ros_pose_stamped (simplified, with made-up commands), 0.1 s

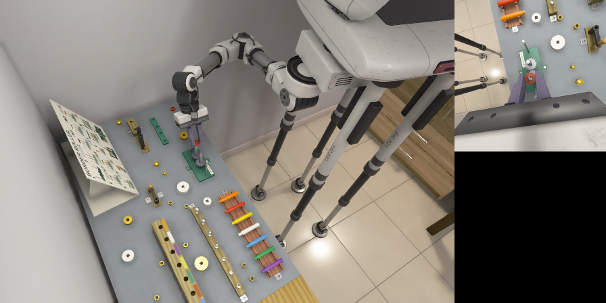R 576 -40 133, -10 41 -91, 97 23 0, 21. Base. Camera 761 652 1056, -25 -54 -81, -95 29 10
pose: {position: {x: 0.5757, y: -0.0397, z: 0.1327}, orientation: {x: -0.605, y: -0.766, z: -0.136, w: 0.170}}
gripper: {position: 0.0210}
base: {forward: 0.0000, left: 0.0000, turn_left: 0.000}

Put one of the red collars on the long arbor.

pose: {position: {x: 0.5760, y: -0.0407, z: 0.1247}, orientation: {x: -0.605, y: -0.766, z: -0.136, w: 0.169}}
gripper: {position: 0.0000}
